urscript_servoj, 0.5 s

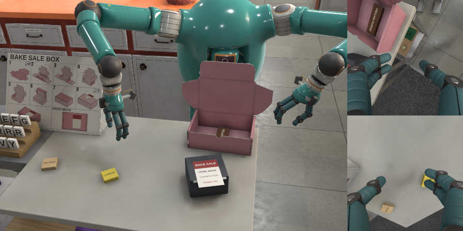R joints 137 98 -123 104 101 -71 -5, 482 -432 874, 5 -6 -100, 85 53 1, 72, tips 0 -45 145, 12 44 146, -12 44 146. L joints 108 72 -78 98 119 -73 -37, 510 152 895, -12 -40 -91, -16 91 -38, 52, tips 0 35 146, 12 -33 147, -12 -34 146. Torso joints 388. Base. Camera 1506 -226 1600, -83 0 -55, 3 100 -5
servoj([2.3997, 1.7018, -2.1447, 1.8108, 1.7626, -1.2349, -0.0813]) # right
rq_move(109) # right
set_thumb([0.000, -0.045, 0.145]) # right
set_index([0.012, 0.044, 0.146]) # right
set_middle([-0.012, 0.044, 0.146]) # right
servoj([1.8839, 1.2638, -1.3578, 1.7030, 2.0743, -1.2660, -0.6486]) # left
rq_move(150) # left
set_thumb([0.000, 0.035, 0.146]) # left
set_index([0.012, -0.033, 0.147]) # left
set_middle([-0.012, -0.034, 0.146]) # left
set_torso([0.388])
set_base([0.000, 0.000, 0.0000])

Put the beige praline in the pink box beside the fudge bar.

servoj([2.2615, 1.7242, -2.1194, 1.4888, 1.8093, -1.2041, -0.1826]) # right
rq_move(107) # right
set_thumb([0.000, -0.046, 0.145]) # right
set_middle([-0.012, 0.045, 0.146]) # right
set_index([0.012, -0.034, 0.147]) # left
set_base([0.000, 0.000, -0.0001])
